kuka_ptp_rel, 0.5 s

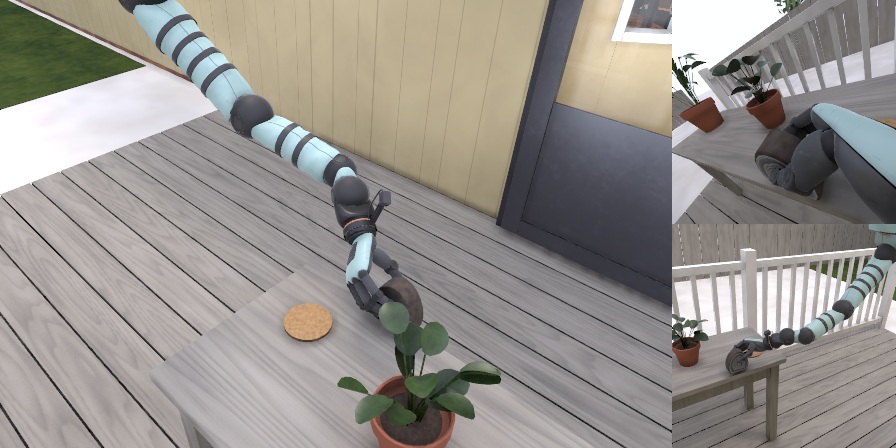R joints -8 48 37 40 -20 75, 804 -53 77, 86 11 -50, 13 -99 0, 32, tips 14 24 124, 23 72 125, 5 71 125, -13 70 122, -32 68 109. Torso joints 14. Camera 1177 -628 764, -54 58 -61, 73 68 1

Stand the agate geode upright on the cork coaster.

PTP_REL {A1 -0.09, A2 -0.60, A3 3.03, A4 0.70, A5 -1.86, A6 -1.70}
GRIP(17.3)
